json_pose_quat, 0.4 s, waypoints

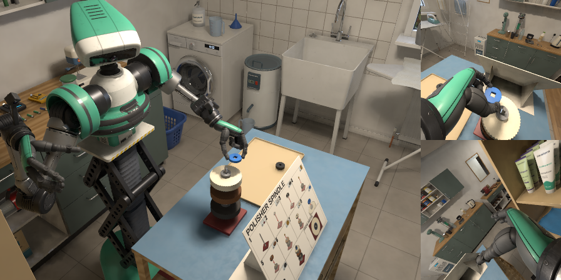R 342 -460 518, 81 49 -32, 51 -86 -3, 96, tips 15 -12 123, 21 106 124, 4 106 125, -13 107 122, -28 104 102. L 531 45 289, 44 -53 -72, -77 -63 0, 26, tips 16 -18 124, 15 -73 125, 6 -45 63, -10 -42 56, -22 -42 51. Base. Camera 1018 -836 1076, -45 68 -58, 84 55 -2
{"right": {"position": [0.342, -0.460, 0.518], "rotation": [0.168, -0.785, -0.206, -0.560], "gripper": 0.096, "thumb": [0.015, -0.012, 0.123], "index": [0.021, 0.106, 0.124], "middle": [0.004, 0.106, 0.125], "ring": [-0.013, 0.107, 0.122], "little": [-0.028, 0.104, 0.102]}, "left": {"position": [0.531, 0.045, 0.289], "rotation": [0.159, 0.839, -0.396, 0.336], "gripper": 0.026, "thumb": [0.016, -0.018, 0.124], "index": [0.015, -0.073, 0.125], "middle": [0.006, -0.045, 0.063], "ring": [-0.010, -0.042, 0.056], "little": [-0.022, -0.042, 0.051]}, "base": [0.000, 0.000, 0.000]}

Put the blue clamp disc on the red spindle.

{"right": {"position": [0.342, -0.461, 0.518]}, "left": {"position": [0.519, 0.007, 0.287], "rotation": [0.164, 0.837, -0.390, 0.348], "gripper": 0.010, "thumb": [0.017, -0.035, 0.121], "index": [0.017, -0.055, 0.121], "ring": [-0.011, -0.043, 0.056]}}
